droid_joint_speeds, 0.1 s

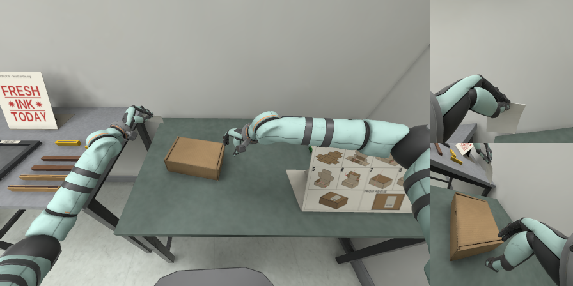R joints 80 57 -78 108 70 -54 72, 529 -81 170, 2 15 -99, 89 44 8, 47, tips 12 9 104, 18 69 106, 4 69 106. L joints 32 36 -10 94 41 -25 50, 652 229 247, 65 -59 -48, -72 -27 -64, 0, tips 12 -35 103, 18 -39 104, 4 -45 104. Torso joints 267. Base. Head -2 39. Camera 131 -3 597, 71 -3 -71, -4 -100 0

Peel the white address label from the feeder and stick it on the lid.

[0.23, -0.46, -0.21, -0.85, 0.91, 0.01, -1.22, 0.41, 0.000, 0.000, 0.000, 0.000, 0.000, 0.000, 0.000, 0.000, 0.000, 0.03, -0.35, -0.13, 0.17, 0.00, -0.31, 0.21, 0.99, 0.000, 0.000, 0.000, 0.000, 0.000, 0.000, 0.000, 0.000, 0.000, 0.000, 0.000, 0.000, 0.00, 0.00, 0.00]
